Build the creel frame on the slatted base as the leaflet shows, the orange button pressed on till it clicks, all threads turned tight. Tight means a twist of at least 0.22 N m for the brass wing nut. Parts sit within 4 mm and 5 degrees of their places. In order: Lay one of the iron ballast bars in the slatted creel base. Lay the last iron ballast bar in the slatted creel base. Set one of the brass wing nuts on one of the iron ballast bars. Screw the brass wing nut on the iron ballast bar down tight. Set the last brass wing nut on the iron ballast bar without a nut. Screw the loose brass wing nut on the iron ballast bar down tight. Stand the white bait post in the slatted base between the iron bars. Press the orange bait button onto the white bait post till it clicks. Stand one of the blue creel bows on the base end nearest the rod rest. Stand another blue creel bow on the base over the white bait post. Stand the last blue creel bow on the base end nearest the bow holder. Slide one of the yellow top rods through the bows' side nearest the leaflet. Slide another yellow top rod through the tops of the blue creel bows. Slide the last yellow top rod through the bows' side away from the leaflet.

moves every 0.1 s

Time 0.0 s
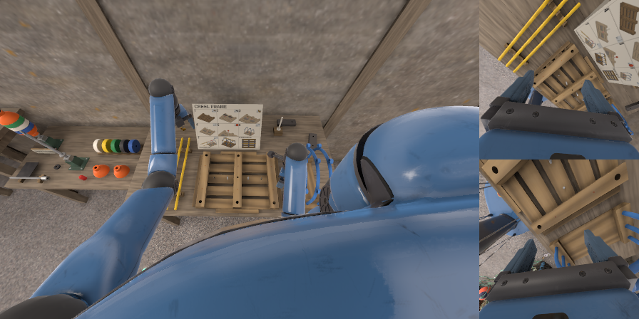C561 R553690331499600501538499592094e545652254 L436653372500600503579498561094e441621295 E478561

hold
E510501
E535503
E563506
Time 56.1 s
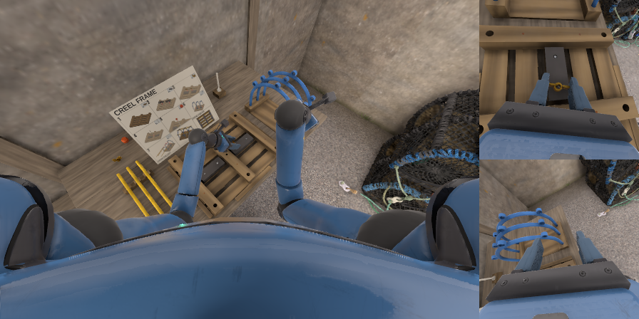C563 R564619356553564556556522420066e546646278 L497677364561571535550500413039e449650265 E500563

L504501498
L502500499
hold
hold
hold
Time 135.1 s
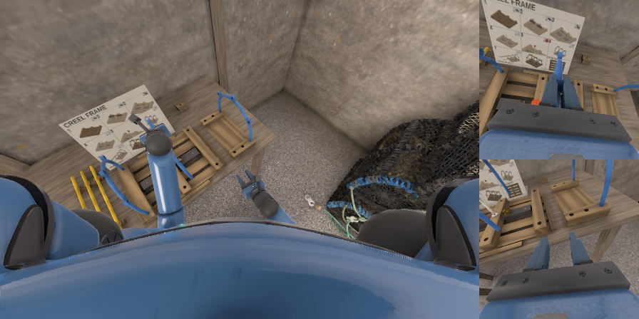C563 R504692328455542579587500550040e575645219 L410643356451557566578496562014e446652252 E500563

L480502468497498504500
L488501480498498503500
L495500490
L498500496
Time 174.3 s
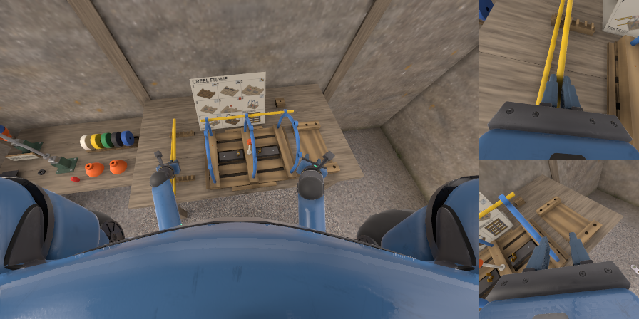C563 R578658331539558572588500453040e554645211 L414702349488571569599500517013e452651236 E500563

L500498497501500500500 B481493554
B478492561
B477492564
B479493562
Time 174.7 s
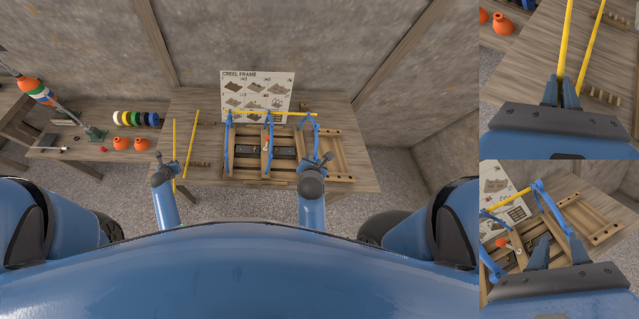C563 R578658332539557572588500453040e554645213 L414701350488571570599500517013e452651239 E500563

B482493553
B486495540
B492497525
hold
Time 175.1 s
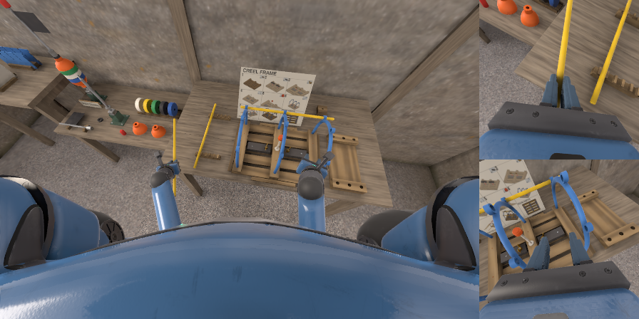C563 R578658332539557572588500453040e554645213 L414701350488570570599500517013e452651236 E500563

hold
L501498510498506501500 B500500500
L501495518496513502500
L502491521495517503500
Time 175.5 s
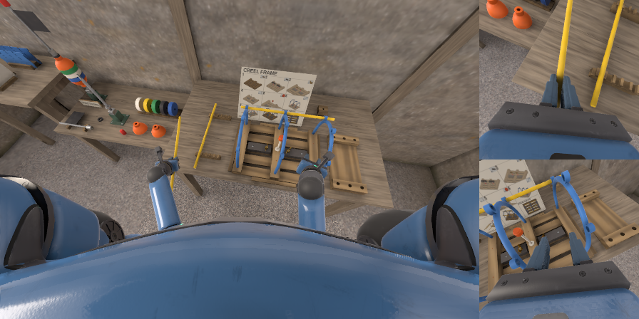C563 R578658331539557572588500453040e554645212 L415700355496573568600503504013e450652240 E500563

L503488522495519504500
L503485522496520504500
L504483521497521503500
L504481520499521503500
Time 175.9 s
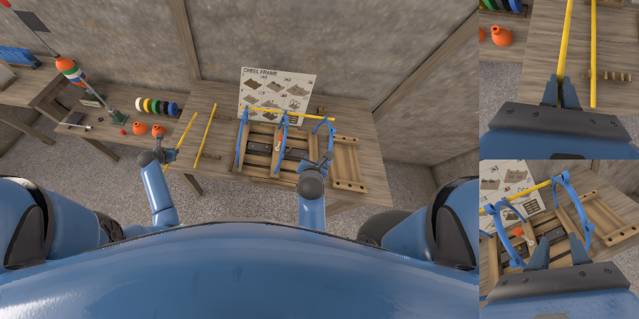C563 R578658332539557572588500453040e554645212 L416693364512577562596508472013e444652254 E500563

L504481518500521503500
L504481516500521503500
L503482516501520503500
L503483516502520503500
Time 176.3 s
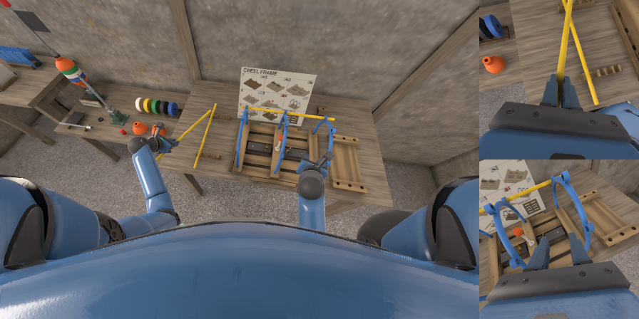C563 R578658332539557572588500453040e554645212 L418685372528578556581512443013e438650266 E500563

L503484515503520503500
L503484515504520502500
L503485516504521502500
L503485516505521502500
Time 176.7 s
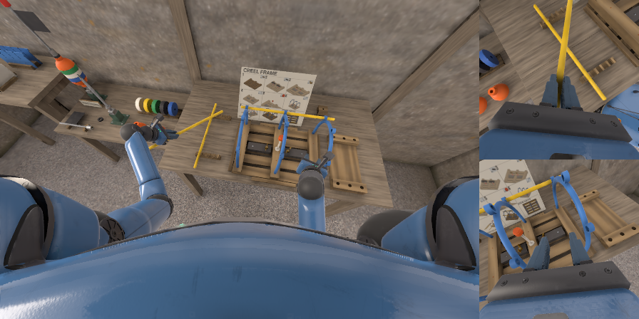C563 R578658332539557572588500453040e554645212 L419678379542576549558519421013e431646278 E500563

L503485516506520501500
L503485516507520501500
L503485516508520501500
L503484516508519500500
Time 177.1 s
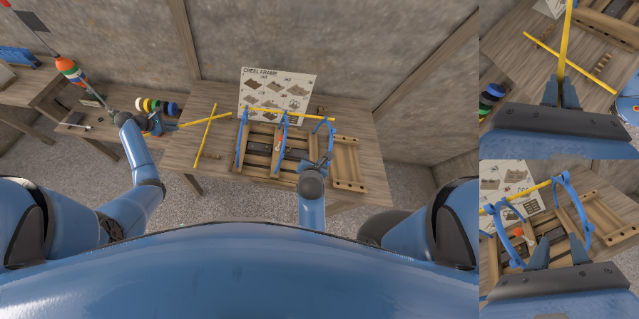C563 R578658332539557572588500453040e554645212 L421672386556572542531529409013e425639290 E500563

L503482515509519500500
L502481514510519500500
L502479513511518499500
L502477512511518498500
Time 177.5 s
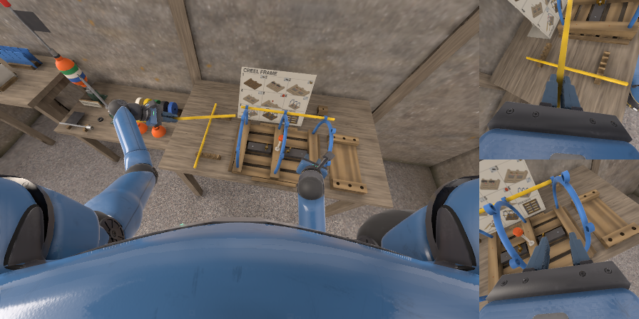C563 R578658332539557572588500453040e554645212 L422663393568565535504544410013e420631300 E500563

L502477511511517498500
L502479509510514498500
L502483506508510499500
L501489503505506499500
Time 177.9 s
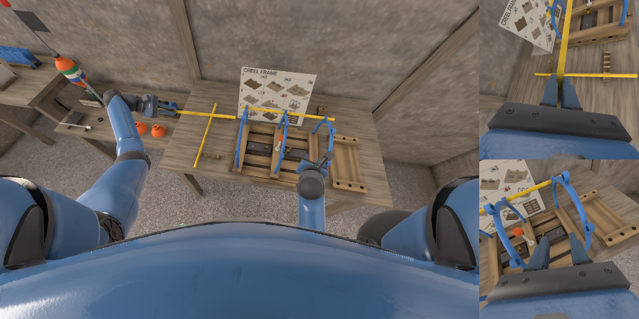C563 R578658331539557572588500453040e554645212 L423655396575559529488555418013e416622308 E500563

L501494501503503499500
L500497500
L500499500500501500500
L500499500
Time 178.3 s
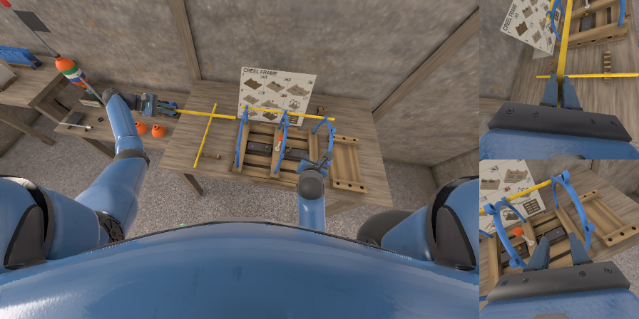C563 R578658332539557572588500453040e554645212 L423654397577558528486557419013e415621309 E500563

hold
hold
L505499500
L510499500501501500500
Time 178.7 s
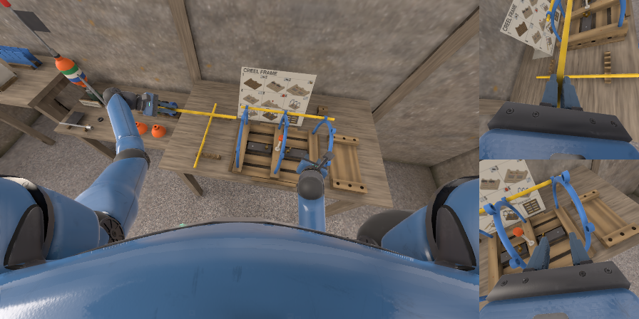C563 R578658332539557572588500453040e554645212 L424654397576558528486557419013e415621309 E500563

L512499500
L513498500500501499500
L514498499500501499500
L516499498
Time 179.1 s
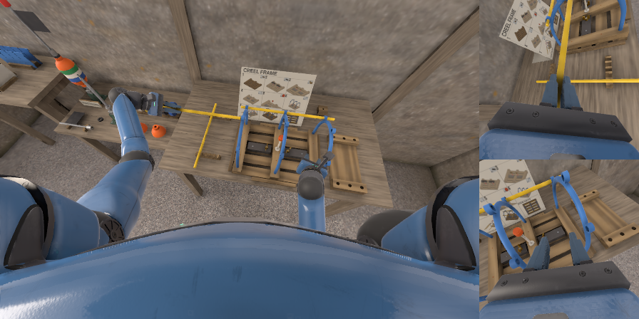C563 R578658332539557572588500453040e554645212 L430653396577558527485557420013e418623308 E500563

L518500497
L516499496
L510499497
hold
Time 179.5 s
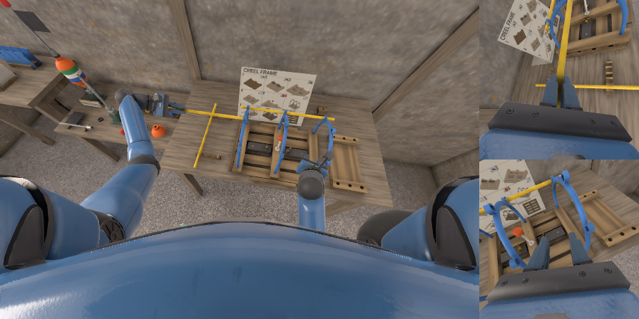C563 R578658332539557572588500453040e554645212 L436653396577558527485558420013e422627306 E500563

hold
L500500499500501499500
hold
L503499499
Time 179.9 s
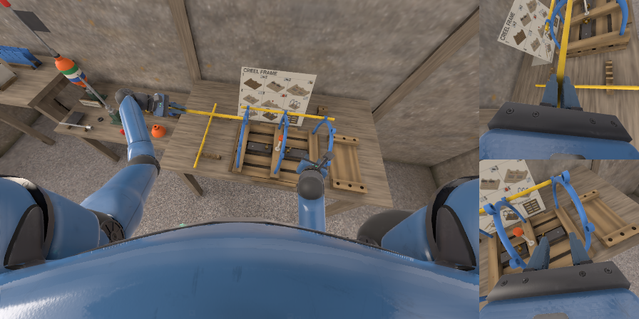C563 R578658331539557572588500453040e554645212 L436654395577557527486558420013e422627306 E500563

L515498496
L530499494
L541500492
L548499491
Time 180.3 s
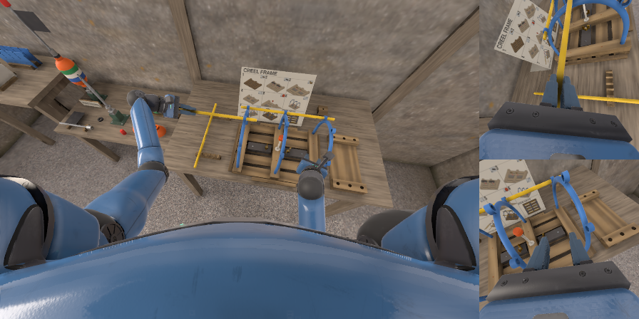C563 R578658332539557572588500453040e554645212 L450653393577557527485558420013e428631303 E500563

L550499490
L550500490
L549500491
L549499491
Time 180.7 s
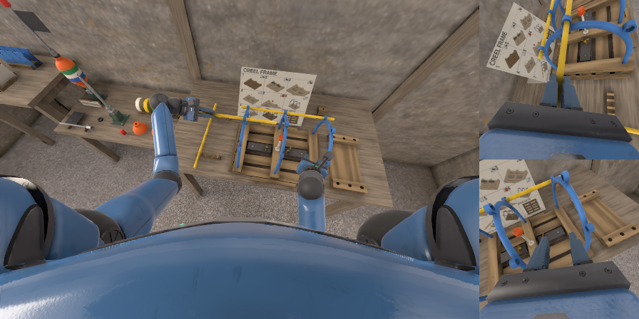C563 R578658332539557572588500453040e554645212 L473653389577557527485558420013e438638297 E500563

L549499490
L548499491
L541499492
L531499494
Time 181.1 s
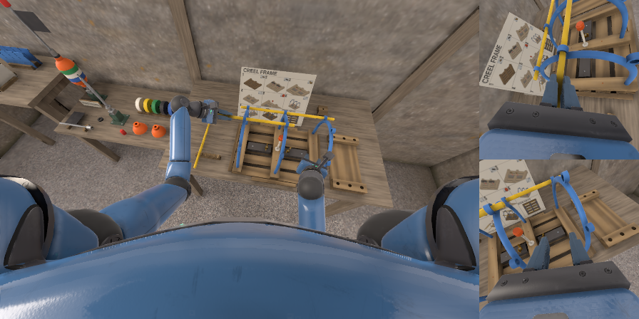C563 R578658332539557572588500453040e554645212 L492653385577558527485558420013e446641292 E500563

L516500496
L504499498
hold
hold
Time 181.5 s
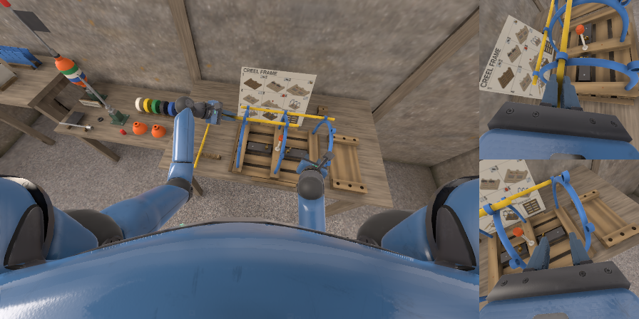C563 R578658331539557572588500453040e554645212 L495653384577557527485558420013e448641291 E500563

L499500499500500500517
hold
hold
L497499500
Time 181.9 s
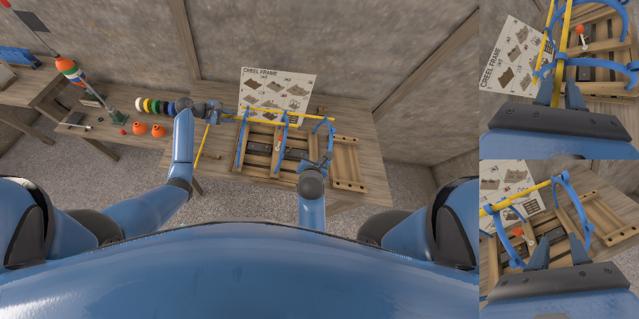C563 R578658332539557572588500453040e554645212 L495653384577557527485558420030e448641291 E500563

L485499503
L473500505
L463500507
L457501508
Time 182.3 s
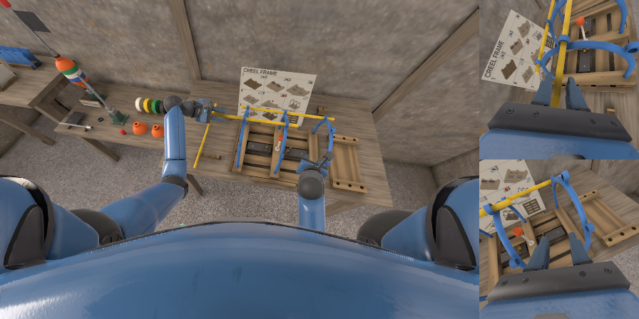C563 R578658332539557572588500453040e554645212 L481653387577557527486558420030e444640293 E500563

L455501508
L455500508
L455500508
L457500508
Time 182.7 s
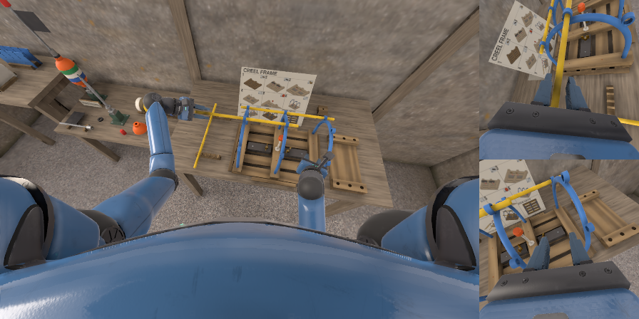C563 R578658332539557572588500453040e554645212 L461654391578557527486558420030e435636298 E500563

L463500506
L471500505
L483500503
L492499501
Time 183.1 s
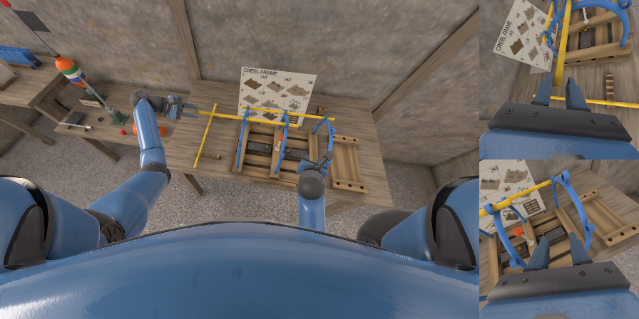C563 R578658332539557572588500453040e555645212 L451654393578557527485558420030e430633302 E500563

L497500500
hold
hold
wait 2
L502500501500500501500
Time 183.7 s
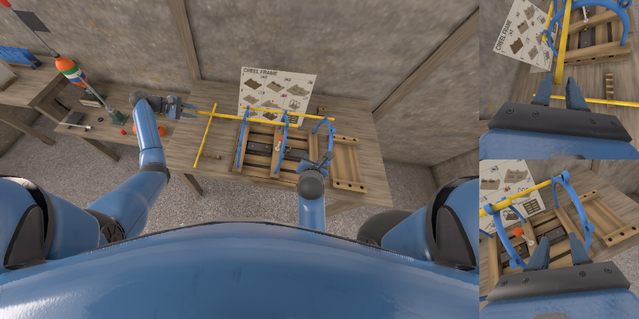C563 R578658332539557572588500453040e554645212 L450654393577557527485558420030e429632302 E500563

L504500502500500501470
L504499501
hold
hold
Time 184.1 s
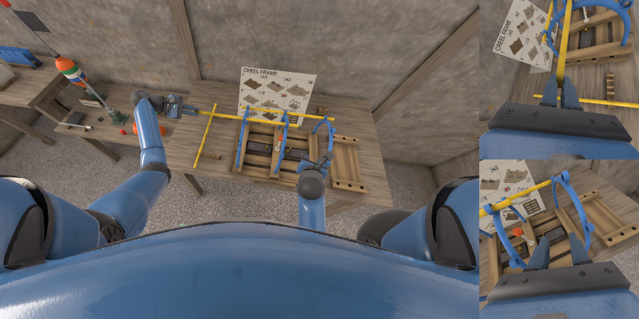C563 R578658332539557572588500453040e554645212 L451654393577558527485558420013e430632302 E500563

hold
hold
L513500497
L528500495
L537499493
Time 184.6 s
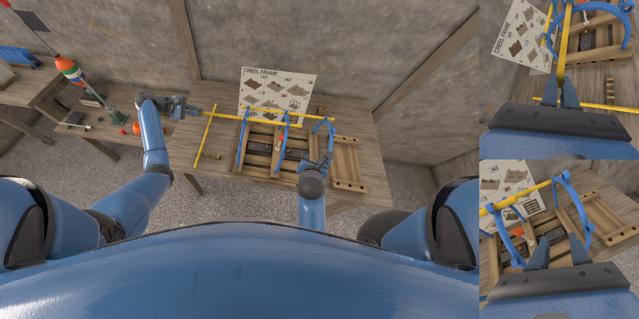C563 R578658332539557572588500453040e555645212 L457654392577558527485557420013e433634300 E500563

L542499492
L544499492
L543499492
L542499492
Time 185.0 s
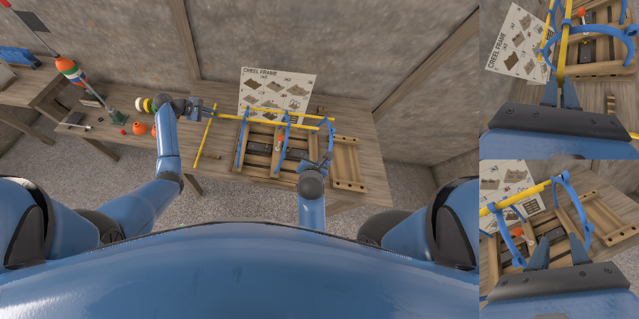C563 R578658332539557572588500453040e554645212 L476654389576558527485557420013e441639295 E500563

L540499492
L534500493
L528500494
L523499495
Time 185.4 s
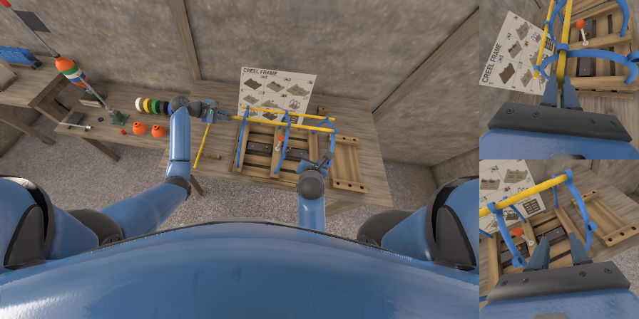C563 R578658332539557572588500453040e554645212 L490654386576558527485558420013e447641292 E500563

L520499496
L518500497
L517500497
L509499498
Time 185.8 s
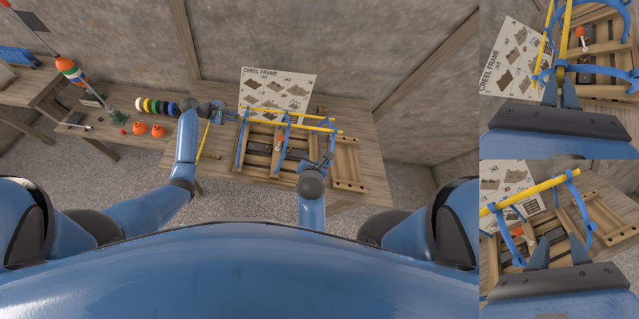C563 R578658332539557572588500453040e554645212 L500654384577558527485558420013e450641291 E500563

L501499499
L497499500
L496499500
L496499500
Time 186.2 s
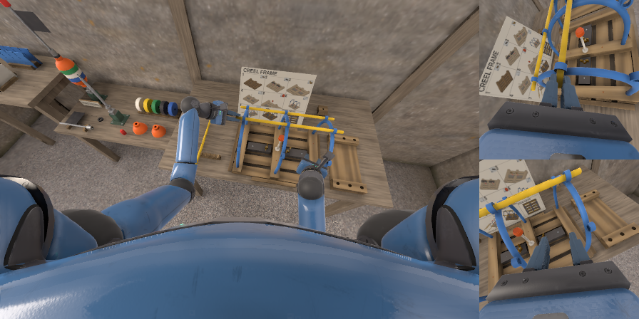C563 R578658332539557572588500453040e554645212 L500654384577558527485557420013e450641291 E500563

L497499500500500500517
hold
hold
hold
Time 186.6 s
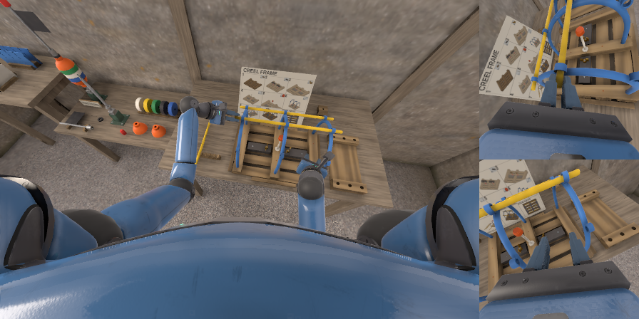C563 R578658332539557572588500453040e554645212 L499653384576558527485557420023e449641291 E500563

hold
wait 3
L500500500
hold
hold
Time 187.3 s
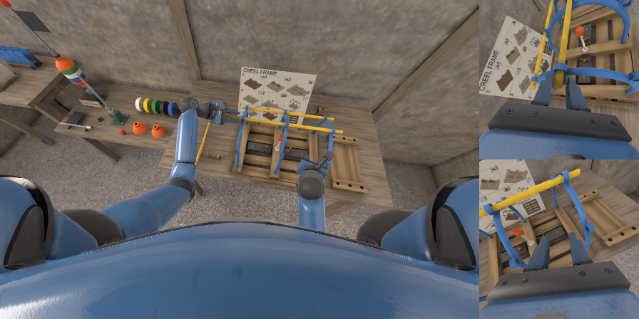C563 R578658332539557572588500453040e554645212 L499654384577558527485557420030e449641291 E500563

L488497502
L476497504498499500508
L470507507493490499500
L468520508488480499500
